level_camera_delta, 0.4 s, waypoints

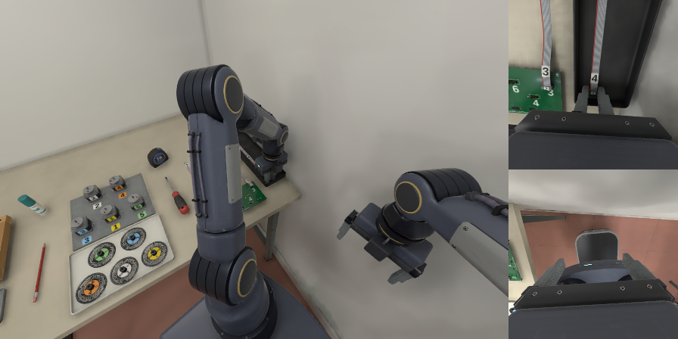R 240 455 158, 0 100 0, 65 0 -76, 110. L 60 631 510, -1 100 0, 84 1 55, 17. Camera 1447, 0 75 66, 100 0 0

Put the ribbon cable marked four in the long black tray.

R500500500500500500500 L500500500500500500511
